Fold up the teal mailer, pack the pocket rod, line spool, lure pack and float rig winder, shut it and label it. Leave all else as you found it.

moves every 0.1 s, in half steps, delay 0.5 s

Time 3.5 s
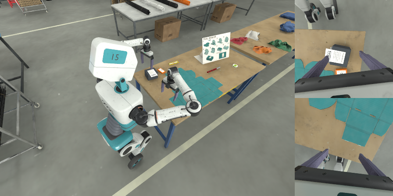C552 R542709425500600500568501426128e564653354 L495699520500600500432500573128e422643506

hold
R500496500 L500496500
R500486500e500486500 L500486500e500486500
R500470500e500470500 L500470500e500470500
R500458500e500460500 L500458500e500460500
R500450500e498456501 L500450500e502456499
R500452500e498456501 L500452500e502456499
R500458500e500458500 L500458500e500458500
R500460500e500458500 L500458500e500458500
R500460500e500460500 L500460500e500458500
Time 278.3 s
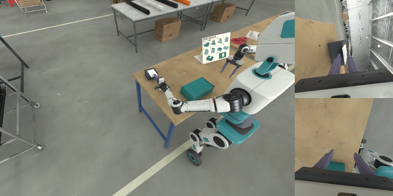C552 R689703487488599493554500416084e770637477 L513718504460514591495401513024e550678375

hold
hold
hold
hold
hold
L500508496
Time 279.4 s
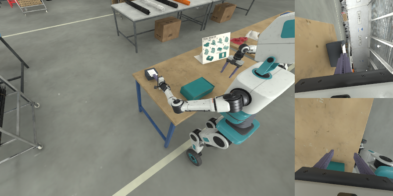C552 R689703487488599493554500416084e770637477 L513717504460513591495401512000e550678375

L505458492
L503440497
L501424497
L500418500
L501436502
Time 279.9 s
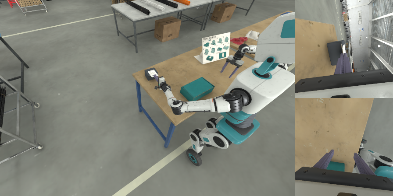C552 R689703487488599493554500416084e770637477 L514714500460514591495401513000e547675369

L500470500
hold
hold
hold
B497500502
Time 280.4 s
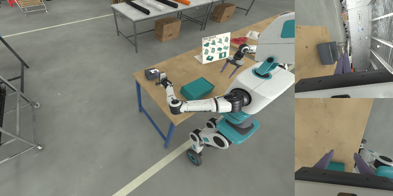C552 R689703487488599493554500416084e770637477 L515696499460514591495401513000e542664366

B488500508
B475500517
B461499525
L500496496 B451498531
L500496496 B444498536
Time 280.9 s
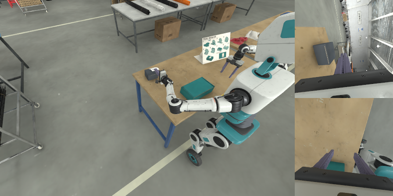C552 R689703487488599493554500416084e770637477 L515694499460514591494401513000e542664365

R500500500 B440498538
B440498539
B442498538
B448498534
B456499528
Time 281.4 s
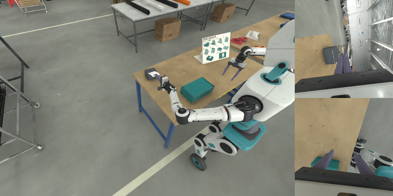C552 R690703473489599492561500421084e772637468 L516694469453514587493401512000e557664334

B466499522
B479500514
R501500502 L500502504 B492500506
hold
L498504505
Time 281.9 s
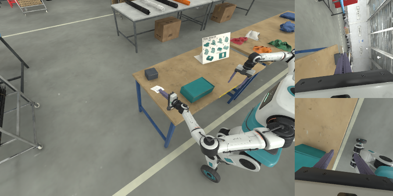C552 R695703449490599490572500430084e777637457 L524694420441514579492401511000e582663294

R500500500
hold
hold
hold
R456496514504530500460 L500500500
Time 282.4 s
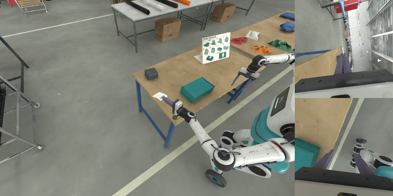C552 R697703444491599490574500433084e779637455 L526694409438514577491401511000e587664288

R411490529506560500460 L509500501
R393488534506568500460 L548504508500502500500
R398490534507570502500 L592506512500504500500
R399490534508570505460e406472516 L613506515500504500500
R396488535507570508478e407472509 L615506516500504500500
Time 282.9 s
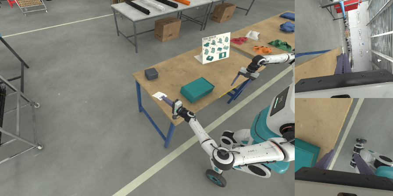C552 R694702445490599492568501426084e775636456 L527694409438514577492401511000e587664288

R396486535508570510500e407480503 L615508516500504500500
R396488535507570512500e411484497 L613506517500504500500
R396488537508568514500 L613506517500504500500
R398488536506568515500 L613506517500504500500e508526533
R398488534504568518500 L613508522502504499500e510530543
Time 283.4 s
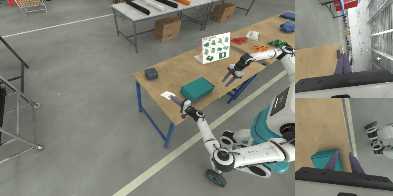C552 R665699454487599505508506400034e747628463 L550696412440514579492401511000e588666287

R396488535505568519500 L609506529502504499500e514534555
R396488537506568521500 L602508543500504500500e520536569
R404488534505562519500 L592508557500504500500
R441492520505538513500 L587508572500504500500
R481496507 L583508580500504500500e542528593
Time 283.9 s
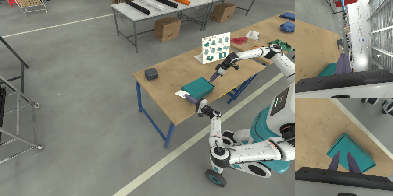C552 R636696463484597519444507417030e721625460 L582697417443514581492401511000e590673295

R500498504501502504500 L584508582500506500500e545520592
L582508580500506500500e552516587
L580508581500504500500e560514584
L575508574500504500500e560508576
L547504546
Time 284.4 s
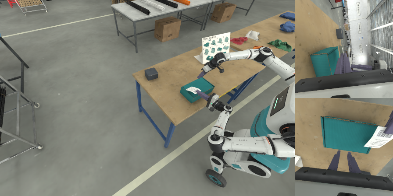C552 R617694469483594529414501449030e704626452 L607700434446514583492401512000e599682318

hold
L500502500
L499500498
hold
hold
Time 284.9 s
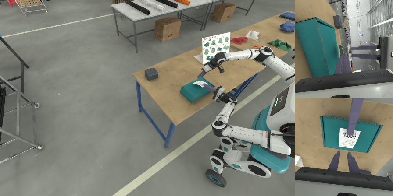C552 R617694470482594529414500449030e704625453 L627702454449513585493401512000e614686339

hold
hold
L498500501
hold
hold
hold
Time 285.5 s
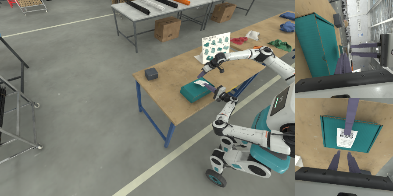C552 R617694470482594529414500449030e704625453 L627702454449514585493401512000e614686339

R500516500 L498518505500498500500
R502532499 L497534510500496500500
R502538499500498500500 L501536508500496500500
R500536500 L503528501
R502538499 L504524499
R502538499 L502524499
R502542499 L502514499
R500548500
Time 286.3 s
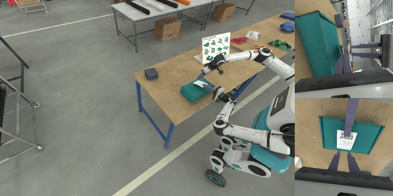C552 R617699470482594529414500448030e704628453 L626707455447514584493401511000e617688340

R499544498500498500500
R499538498
R500520500
hold
hold
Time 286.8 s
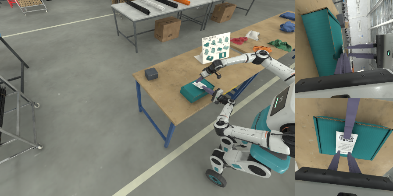C552 R618711469482594529414500448030e704634454 L627712455447514584493401511000e618690339

hold
L499500498500500500514
hold
hold
hold
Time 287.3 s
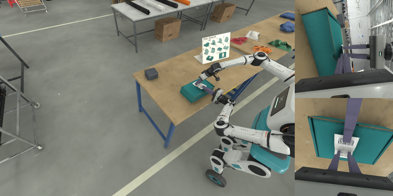C552 R618715469481594529415500448030e703636454 L627712455447514584493401512000e618689339

hold
hold
hold
hold
L504502492
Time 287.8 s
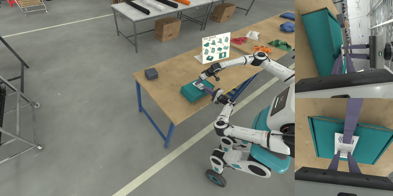C552 R618715469481594529415500448030e703636454 L627711455447514584493401512014e618689339

L514502480
L520500469
L521494466e491504488
L525472463
L529436457
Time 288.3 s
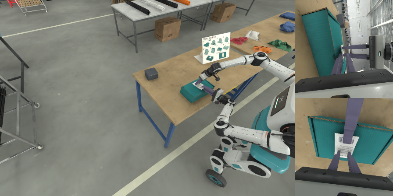C552 R618715469481594529415499448030e703636454 L627711454447514584493401512014e618690339

R503504497 L522436462
R507492491 L508470482
R516486475 L502492499
R527488458
R526502460e513486506 L500498500
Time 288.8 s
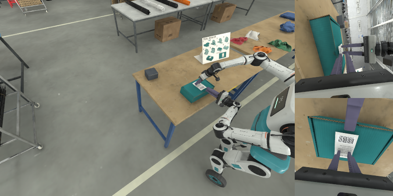C552 R618715469481594529415499448030e703636454 L634704443447514584493401512014e615690335

R512518481
R502520495
R500512500
R503502497
R507490489
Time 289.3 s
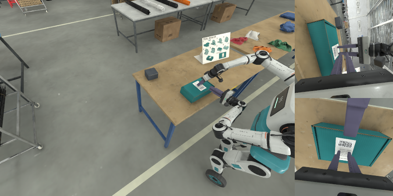C552 R622713462481594529415500447030e707633455 L635700441447514584493401512014e615690335

R514484475
R526488460
R525504463
R512518481
R502520495
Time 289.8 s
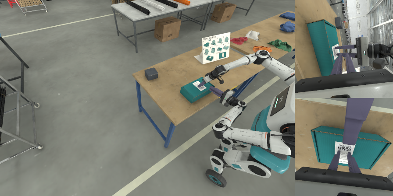C552 R623714460482594529415500447030e707633455 L635700441447514584493401512014e615690335

R500510500
R500492500
R500466500
R498442501
R500436500
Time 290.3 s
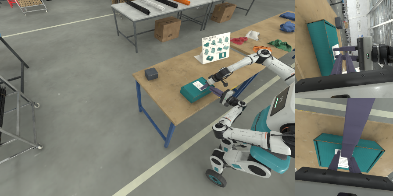C552 R628715453482594529415500448030e709632456 L635700441447514584493401512014e615690335

R500436500
R500438500
R500452500e502474495
R500478500e500482496
hold
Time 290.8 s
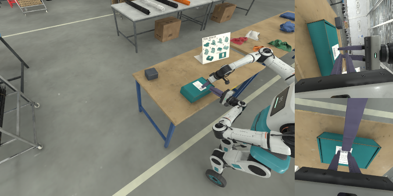C552 R627705453481594529415500447030e710628456 L635700441447514584493401512014e615690335

hold
R502464495500500500530 L511480485500500500540
R507428489 L522460468500500500540
R510414486 L524450461500500500540e495492504
R508418486 L522452462500500500540e496490506
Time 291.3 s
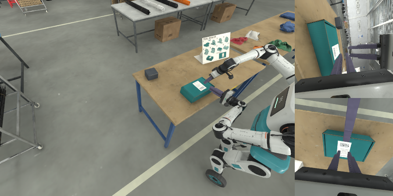C552 R628695453482594529415500447030e711622455 L635700441447514584493401512014e615690335

R507418489 L523454464500500500520e501494508
R508424488 L521456466e504496509
R505452492 L513472478
hold
hold
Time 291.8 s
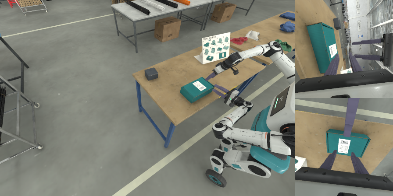C552 R629678451481594529415499447060e713615454 L640691433447514584493401512054e614689335

hold
hold
hold
hold
hold
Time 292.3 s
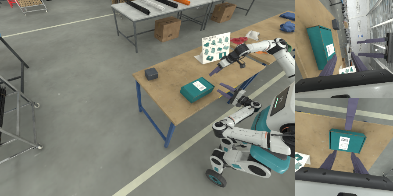C552 R630667449482594529415500447060e714610452 L643684429447514584492401512060e614688336

hold
hold
hold
hold
hold
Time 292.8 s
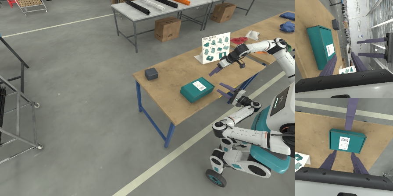C552 R630667449482594529415500447060e714610452 L643685429447514584493401512060e614688336

hold
hold
hold
hold
hold
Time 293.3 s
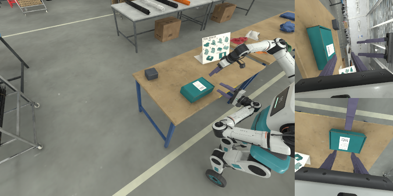C552 R630667449482594529415500447060e714610452 L643685429447514584492401512060e614688336

done
